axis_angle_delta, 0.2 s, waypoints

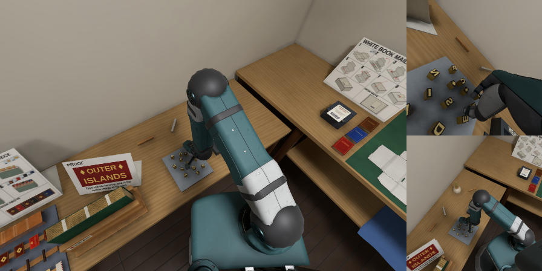R 439 223 53, 3 -5 -100, 84 55 0, 12, tips 15 28 124, 15 66 125, 6 44 74. Base. Head -2 58. Camera 9 171 923, 53 -2 -85, -3 -100 0

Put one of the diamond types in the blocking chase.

position: 0.8 1.6 0.2; rotation: 0.69 0.26 0.67 0.8; gripper: 1.2; thumb: 0.0 0.0 0.0; index: 0.0 0.1 0.0; middle: 0.0 0.0 0.0
